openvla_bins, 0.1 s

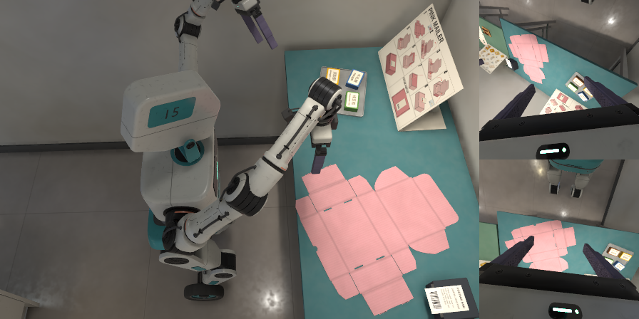R 211 -31 1183, 5 47 88, -1 -88 47, 128. L 90 -407 1427, 51 71 49, -30 -39 87, 128. Base. Camera 2329, -5 -47 -88

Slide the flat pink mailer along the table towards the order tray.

128 128 128 128 128 128 255 130 134 125 123 133 128 255 128 128 128
